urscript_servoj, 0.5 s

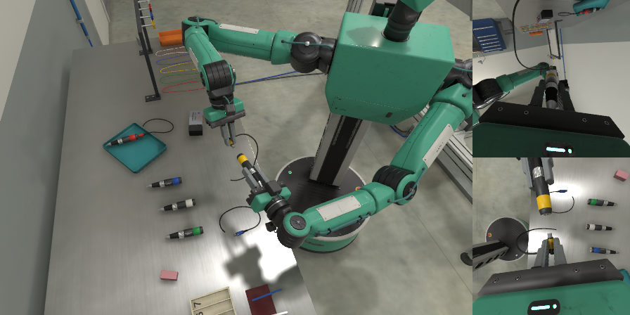R joints 57 91 -41 126 -77 83 -11, 440 -405 241, 24 24 -94, 73 -68 1, 11. L joints 62 -20 -47 44 122 -86 81, 525 -313 232, -68 -73 -1, 69 -64 34, 25. Torso joints 637. Camera 999 -200 936, -57 -19 -80, -31 95 0
servoj([0.9989, 1.5875, -0.7234, 2.2001, -1.3496, 1.4437, -0.1878]) # right
rq_move(230) # right
servoj([1.0789, -0.3406, -0.8130, 0.7756, 2.1230, -1.5010, 1.4121]) # left
rq_move(197) # left
set_torso([0.637])

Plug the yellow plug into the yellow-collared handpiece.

servoj([1.0155, 1.4841, -0.7085, 2.1857, -1.4015, 1.5017, -0.1214]) # right
rq_move(255) # right
servoj([1.1065, -0.3150, -0.8985, 0.7830, 2.2209, -1.4630, 2.3964]) # left
rq_move(255) # left
